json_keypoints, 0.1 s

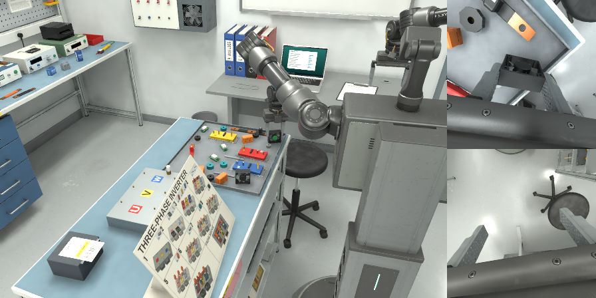R 457 -3 348, 0 0 -100, 0 100 0, 110. L 459 432 55, 0 0 -100, 37 -93 0, 59. Base. Camera -996 267 928, 80 23 -55, 26 -97 -3
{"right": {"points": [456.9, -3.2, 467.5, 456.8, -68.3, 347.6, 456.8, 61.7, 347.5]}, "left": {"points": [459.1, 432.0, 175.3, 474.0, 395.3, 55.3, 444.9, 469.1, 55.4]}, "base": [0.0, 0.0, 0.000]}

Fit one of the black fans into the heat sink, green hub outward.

{"right": {"points": [456.7, -3.2, 467.6, 456.6, -68.3, 347.7, 456.7, 61.7, 347.6]}, "left": {"points": [457.9, 433.2, 186.1, 472.0, 399.1, 66.1, 445.0, 467.4, 66.1]}}
